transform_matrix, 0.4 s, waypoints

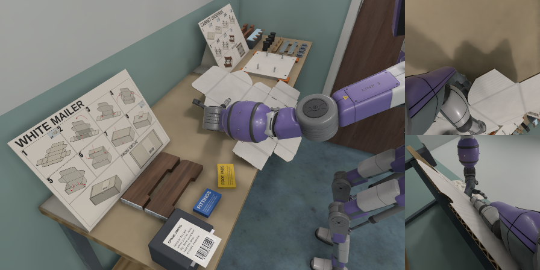R 432 -3 749, 73 27 -62, 41 55 72, 29, tips 57 103 74, 27 142 99, 5 153 102, -17 145 97. L 610 150 886, -1 -100 1, -22 1 97, 62, tips 15 -8 125, 21 -85 125, 4 -85 125, -12 -86 122. Base. Camera 317 951 1455, 34 -69 -63, -90 -44 -1
right matrix: -0.544 0.411 0.731 0.432 0.786 0.553 0.275 -0.003 -0.292 0.725 -0.624 0.749; gripper: 0.029; thumb: 0.057 0.103 0.074; index: 0.027 0.142 0.099; middle: 0.005 0.153 0.102; ring: -0.017 0.145 0.097
left matrix: 0.975 -0.223 -0.005 0.610 -0.002 0.014 -1.000 0.150 0.223 0.975 0.013 0.886; gripper: 0.062; thumb: 0.015 -0.008 0.125; index: 0.021 -0.085 0.125; middle: 0.004 -0.085 0.125; ring: -0.012 -0.086 0.122
base: 0.000 0.000 0.000

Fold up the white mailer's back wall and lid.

right matrix: -0.581 0.537 0.611 0.423 0.786 0.565 0.251 -0.007 -0.211 0.626 -0.751 0.749; thumb: 0.055 0.103 0.074; index: 0.027 0.145 0.095; middle: 0.004 0.153 0.103
left matrix: 0.942 -0.333 -0.039 0.601 -0.037 0.011 -0.999 0.129 0.333 0.943 -0.002 0.888
